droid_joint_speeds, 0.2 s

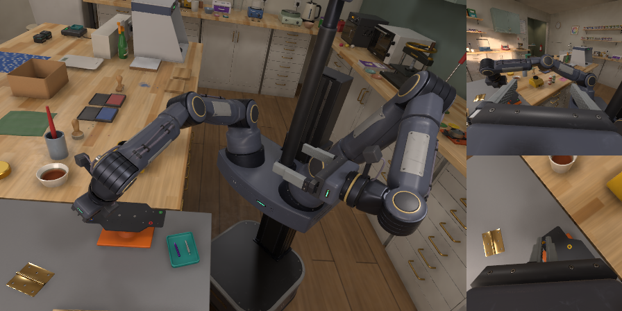R joints -17 74 16 27 -63 93 98, 686 -118 90, 14 -48 -87, -96 -28 0, 6. L joints 61 4 34 101 58 104 64, 358 216 341, 7 -100 -7, -100 -6 -3, 110. Torso joints 496. Camera 848 453 702, -62 -52 -59, -71 69 14

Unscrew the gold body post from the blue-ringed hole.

[0.00, 0.00, 0.00, -0.01, 0.00, 0.00, 0.00, 1.00, 0.00, 0.00, 0.00, 0.00, 0.00, 0.00, 0.00, 0.00, 0.000]
